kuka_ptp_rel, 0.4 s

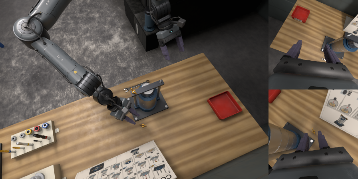R joints 79 66 -100 85 -29 3 -98, 625 -396 112, 57 30 -77, 47 -88 0, 33. L joints 111 -2 -111 102 -72 -23 12, 516 -61 244, 64 -3 -77, -5 -100 0, 77. Torso joints 452. Base. Camera 793 -456 821, -38 20 -90, 59 81 -7

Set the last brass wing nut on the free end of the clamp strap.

R: PTP_REL {A1 -4.42, A2 -8.26, A3 -1.04, A4 -11.82, A5 4.15, A6 5.58, A7 -3.97}
L: PTP_REL {A1 -0.04, A2 -0.04, A3 -0.05, A4 -0.10, A5 0.07, A6 -0.04, A7 -0.05}
